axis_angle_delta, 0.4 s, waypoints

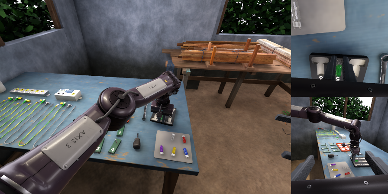R 467 -275 280, 19 98 -7, 97 -18 18, 110. L 677 86 24, 11 0 -99, 7 100 0, 13. Camera 140 21 581, 77 22 -60, 28 -96 0

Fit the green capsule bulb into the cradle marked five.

right position: 0.0 0.0 0.0; rotation: -0.55 -0.83 -0.03 0.1
left position: -0.7 0.2 2.9; rotation: -0.33 -0.94 -0.01 3.5; gripper: 2.8
